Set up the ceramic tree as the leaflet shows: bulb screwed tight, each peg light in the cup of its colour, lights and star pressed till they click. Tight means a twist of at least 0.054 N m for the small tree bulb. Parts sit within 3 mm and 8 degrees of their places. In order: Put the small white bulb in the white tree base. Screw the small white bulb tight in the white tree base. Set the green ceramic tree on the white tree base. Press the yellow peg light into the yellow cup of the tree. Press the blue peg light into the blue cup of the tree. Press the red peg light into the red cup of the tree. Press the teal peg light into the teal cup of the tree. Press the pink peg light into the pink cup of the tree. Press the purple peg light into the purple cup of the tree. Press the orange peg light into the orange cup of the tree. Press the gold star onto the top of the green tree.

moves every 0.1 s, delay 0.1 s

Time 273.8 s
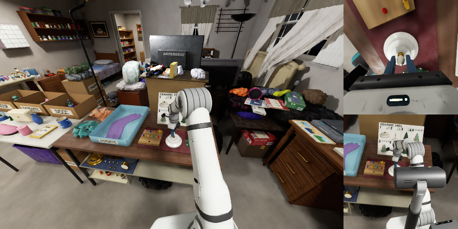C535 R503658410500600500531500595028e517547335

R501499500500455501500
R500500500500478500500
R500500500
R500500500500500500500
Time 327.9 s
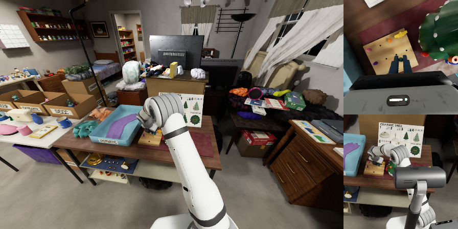C535 R465656411515594531590500457012e495549327

R521483470499482500500
R522483471499482500500
R524483474499482500500
R527482477500482500500
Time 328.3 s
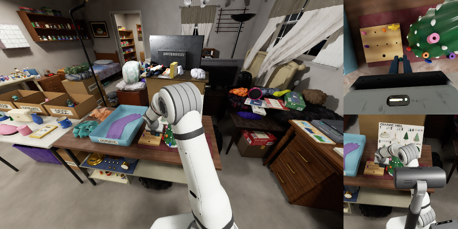C535 R474648399506594534599500483012e505536315

R528482480500482500500
R530482484499482500500
R532481489499482500500
R533480494499481500500
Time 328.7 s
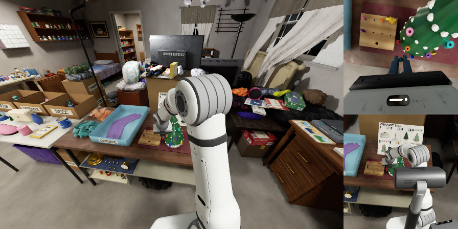C535 R486641390496594534600501510012e516528304

R533479499500481500500
R531479504500481500500
R529479509500481500500
R527479515500481499500
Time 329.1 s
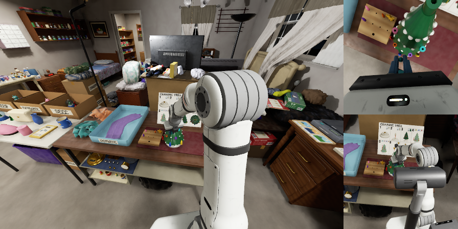C535 R500632389487594532593501536012e524525297

R524481519500482499500
R518489519500484500500
R512498516500487500500
R506505510500492500500
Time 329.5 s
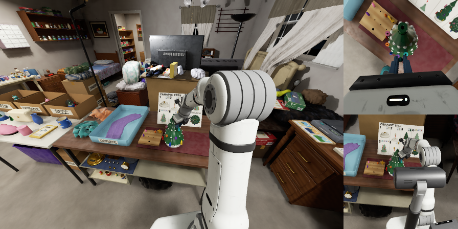C535 R510625396479594527581501559012e528525299

R501507506500495500500
R500505503
R500502501
hold
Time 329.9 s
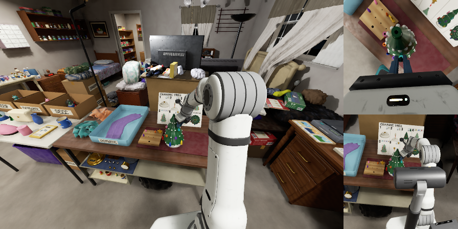C535 R511627400477594525575501566012e529527304

hold
R500500500
hold
hold
R500500500
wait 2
R500504501
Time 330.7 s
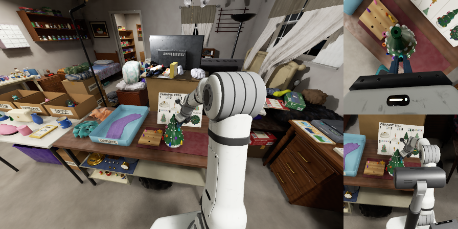C535 R511627400477594525575501566012e529527304

R499507501
R499508501
R500506500
R500505500
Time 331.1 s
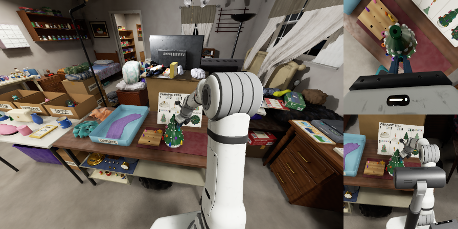C535 R511630400477594525575501566012e529528305

R500505500
hold
hold
hold
R500504500
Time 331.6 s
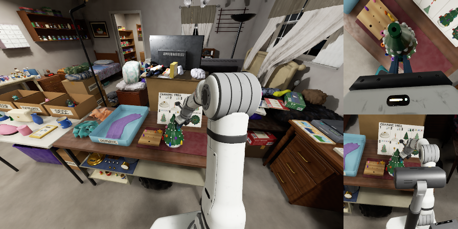C535 R511631400477594526575500566012e529528306

R500506500
R500507500
R500507500
R500506500
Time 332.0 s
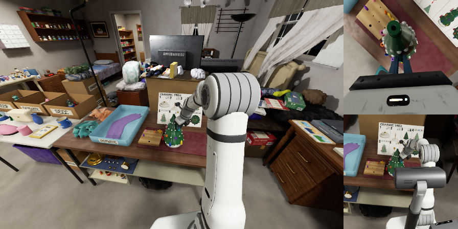C535 R511632400477594526575500566012e529528307

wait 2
R500503500
R500501500
R500500500
R500499500
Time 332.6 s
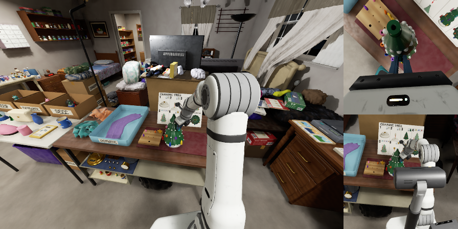C535 R511632400477594526575500566012e529528307

hold
hold
R500500500500500500515
R500501500500500500511
hold
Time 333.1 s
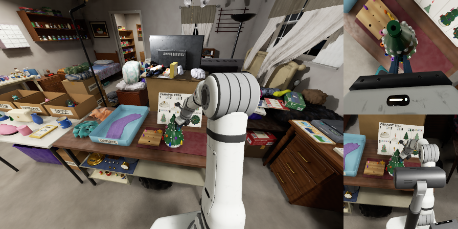C535 R511632400477594525575501566012e529528307

hold
hold
R501498498
R508492492
R512486484500501500500
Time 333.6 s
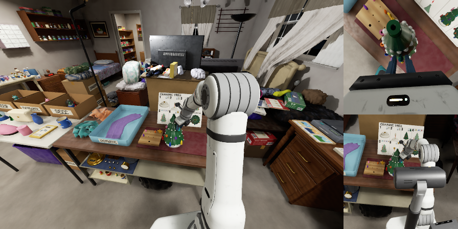C535 R511633400477594525575501566023e529528307

R502489478501508500500
R485499477500515500500
R467511482500517499500
R457520489500517499500
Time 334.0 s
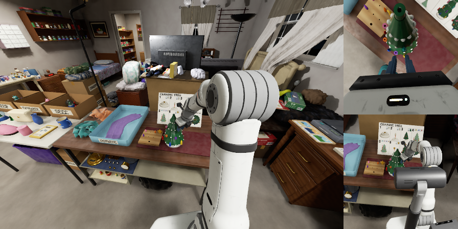C535 R511629392480594528582500557023e529525298

R450523496500516500500
R448522502500516500500
R449521508500517500500
R450520515500517500500
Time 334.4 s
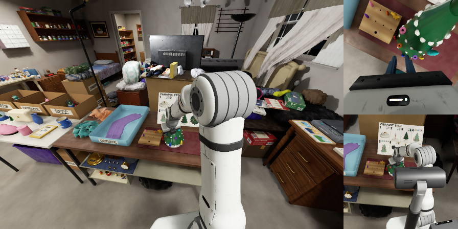C535 R491638390488594532593500536023e520526301

R453519522500517501500
R456517529500517501500
R460515535500517501500
R463514540501517500500
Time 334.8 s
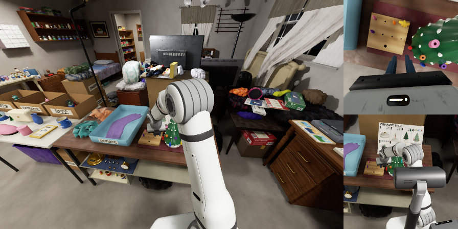C535 R471646398496594534599500512023e507535313

R465513543501517500500
R467512545501516500500
R469513545500516500500
R470515543500516500500
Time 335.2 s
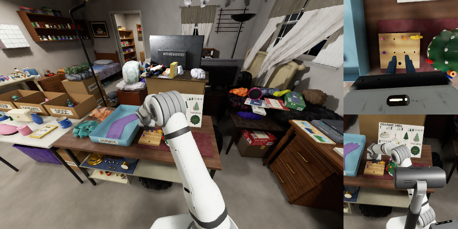C535 R456651416505594534599500487023e494550328

R473519537501515500500
R480521529501512501500
R489519518501508501500
R495514509501504500500
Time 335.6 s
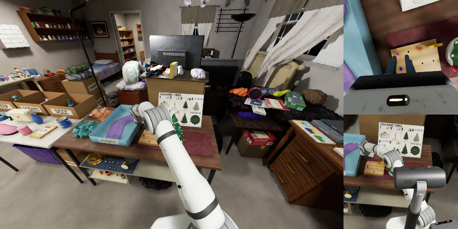C535 R445659432512594532594500466023e484571340

R498507502
hold
hold
hold
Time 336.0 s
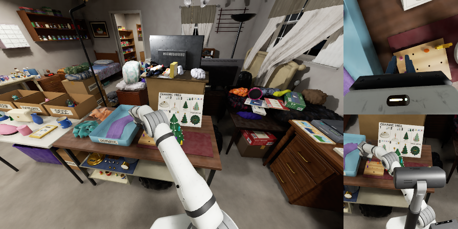C535 R443663434513594532593500463023e482576342

hold
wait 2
R500505500
R500511500
R500513500
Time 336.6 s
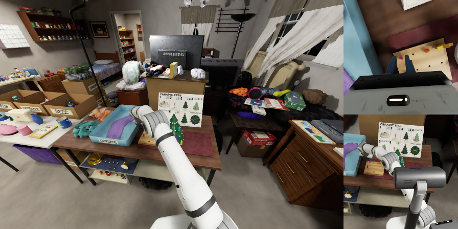C535 R443664434513594532593500463023e482576342

R500511500
R501509499
R501508499
R500504500
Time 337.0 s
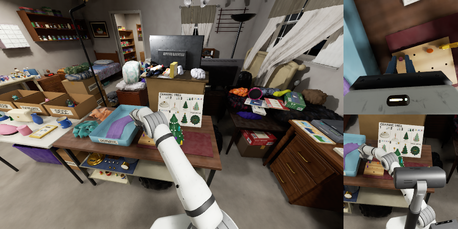C535 R443669434513594532593500463023e482578343

hold
R500500500
R500500500500500501477
hold
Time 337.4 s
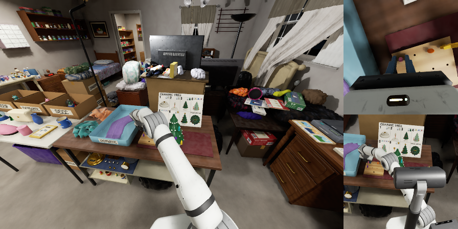C535 R443670434513594532593500463023e482579344

hold
hold
hold
hold
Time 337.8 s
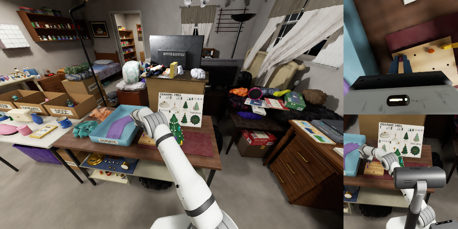C535 R443670434512594532593501463012e482579344

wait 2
R501488499500502500500
R503475498500505500500
R508464492500510500500
R516462485500515499500
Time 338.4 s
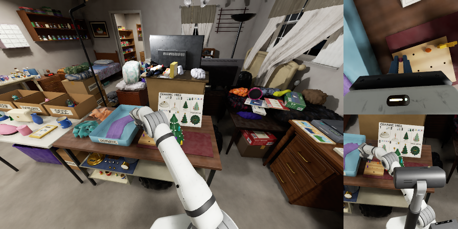C535 R444665434513594532592501460012e482576343

R523463479500518499500
R527467475499519500500
R530471474499519500500
R532472474500519499500
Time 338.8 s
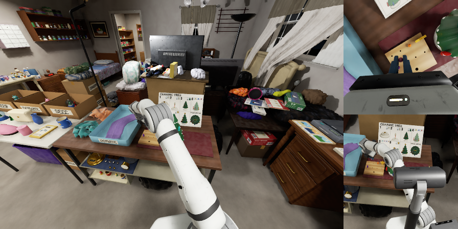C535 R452650426520594528579501439012e487563336

R533472475500519499500
R534472477500520500500
R535472480499520500500
R536471483499519499500
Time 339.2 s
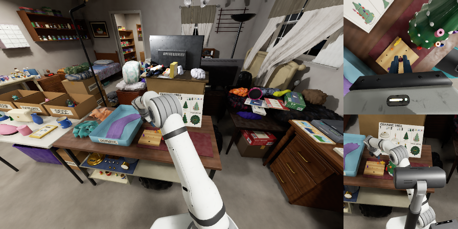C535 R466638415527594521559501420012e494550329

R537472486499519499500
R536475488500519500500
R533483491500517500500
R527492493500514499500
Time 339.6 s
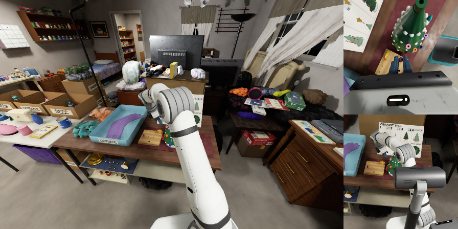C535 R481627409532594512535501406012e502543323

R518501496500509499500
R510505499500505500500
R504505500
R502503500500501500500
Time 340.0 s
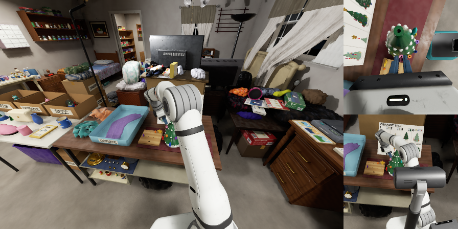C535 R490626407533594507520500402012e506541323

hold
hold
hold
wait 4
R500503499
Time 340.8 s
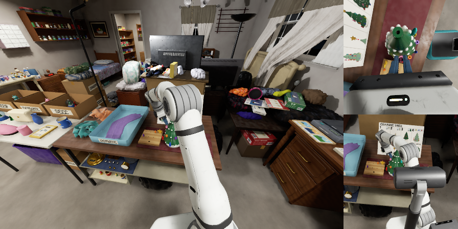C535 R490627407533594507520500402012e506541323

R500507499
R500507499
R500505499
R500505500
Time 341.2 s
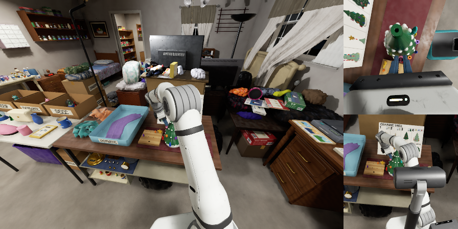C535 R490629407533594507520500402012e506541323

R500506500
hold
hold
hold
R500503500
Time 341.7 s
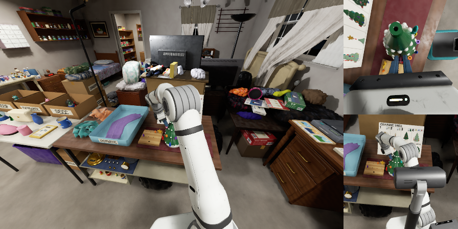C535 R490631407534594507520501402012e505542324

R500506500
R500507500
R500507500
hold
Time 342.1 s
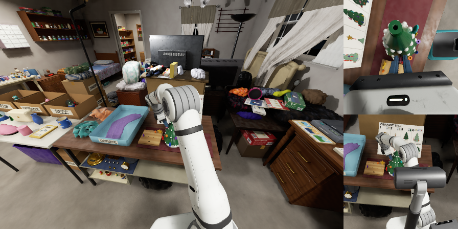C535 R490632407534594507520501402012e505542324

hold
R500502500
R500501500
R500500500
R500499500
hold
R500498500
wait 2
R500499500500500500514
R500500499500500500511
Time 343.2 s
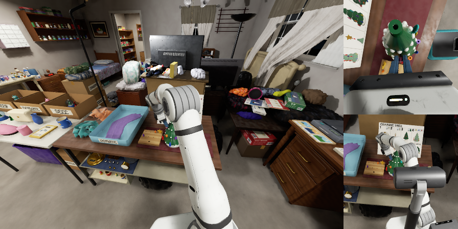C535 R490632407533594507520500402012e505542324

R500501499
R498500499
R490493498
R481487497500499500500
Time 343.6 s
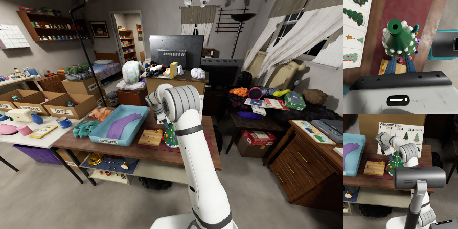C535 R490632407533594507519500402026e505542324

R472490497500493500500
R467498500500488500500
R463511503500484500500
R460521507500482500500
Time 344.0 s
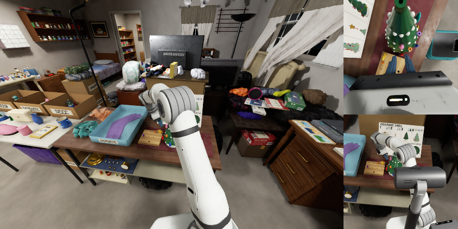C535 R479629406533594510528500404023e501543323

R459529510500482500500
R460531513500482500500
R461531515500482500500
R461530517500482501500
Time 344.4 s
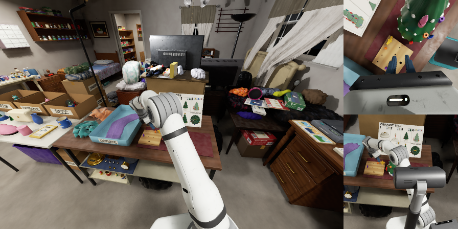C535 R462640410530594518552500415023e492550327

R462532518500482501500
R465533518500483500500
R473531515500486500500
R482528511500489501500
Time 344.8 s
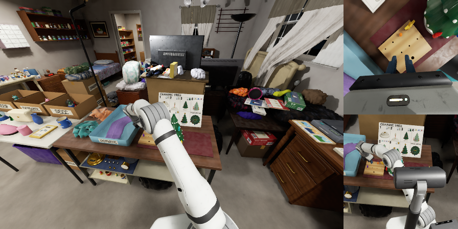C535 R446653417524594524572499431023e482563334

R491521506501493501500
R496514502501496501500
R499507500
R500502500
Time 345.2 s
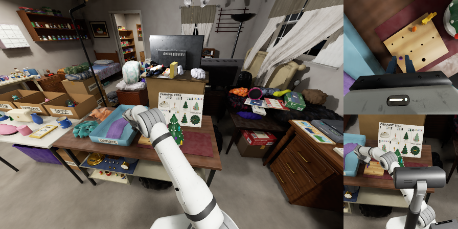C535 R441663420521594527580500440023e479570336

hold
hold
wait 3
R500505500
R500510500
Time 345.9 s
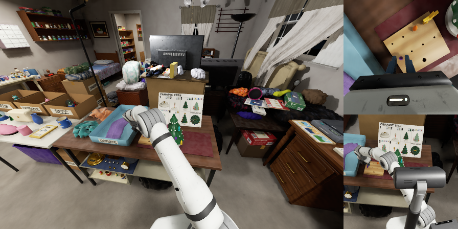C535 R441663421520594528580500440023e479570336

R500513499
R500511499
R500509500
R500507500
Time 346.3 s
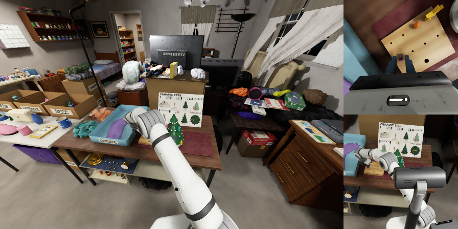C535 R441668420520594528580500440023e479572337

R501504500
hold
hold
R500500500500500499477
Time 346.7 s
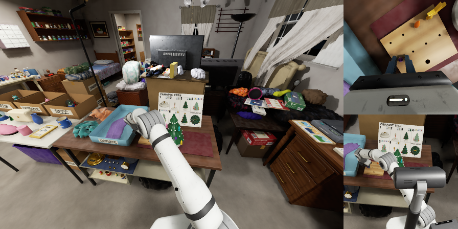C535 R441670420520594528580500440023e478573338

hold
R500500499500500500500
hold
R500499500
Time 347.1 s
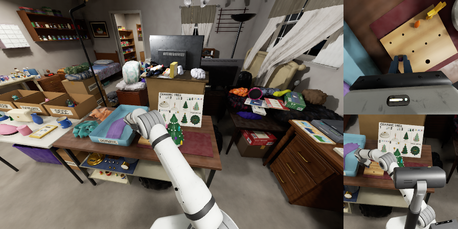C535 R441670420521594528580500440012e478573338

hold
hold
hold
R500489499500499500500
R502477497500497500500
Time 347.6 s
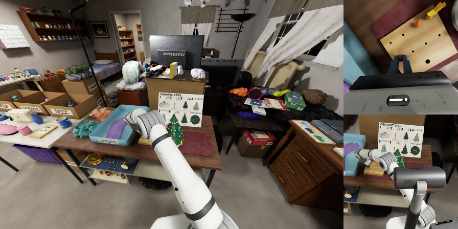C535 R441670420521594527580500440012e478573338

R509468488500493500500
R517468478500489500500
R525473469499487500500
R529480464499486500500
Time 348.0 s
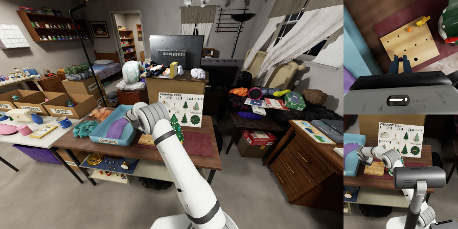C535 R446657414517594530587500450012e483561332

R532486462499486500500
R535487462500486500500
R538487466500486500500
R541487471499486500500
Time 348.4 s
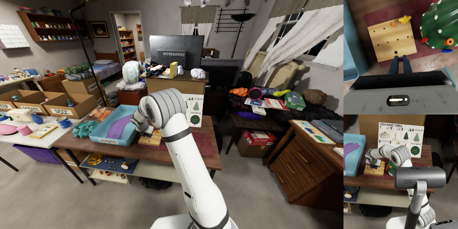C535 R460651398510594533595500470012e494543319

R544487479499486500500
R547486486499486500500
R549485493499486500500
R549485497500486500500
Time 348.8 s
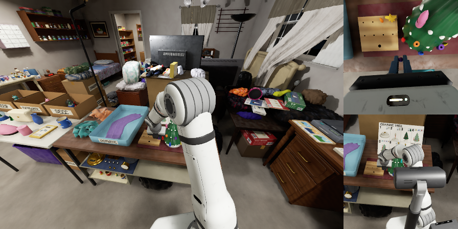C535 R479646390503594534600501491012e508532308

R549483500500487499500
R547482502500487499500
R540488506500487500500
R531496508500489500500
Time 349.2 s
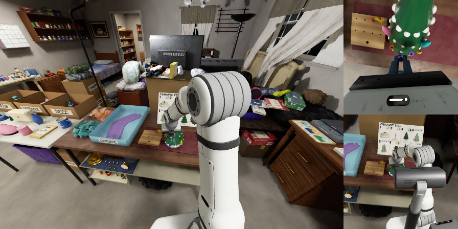C535 R499639390496594534599500510012e520526301

R517504507500493499500
R506508504500496499500
R501506502
R500503501
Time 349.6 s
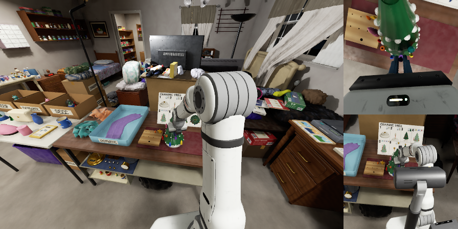C535 R506640393494594534598500519012e524527303

hold
hold
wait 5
R500503500
R500506500
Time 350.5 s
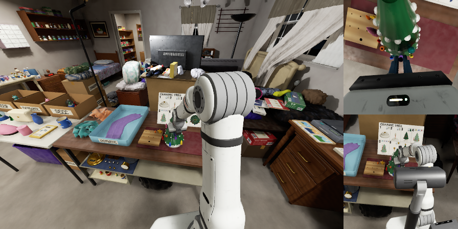C535 R506641393494594534598500519012e524527303

R500507501
R500505501
R500505500
R500505499
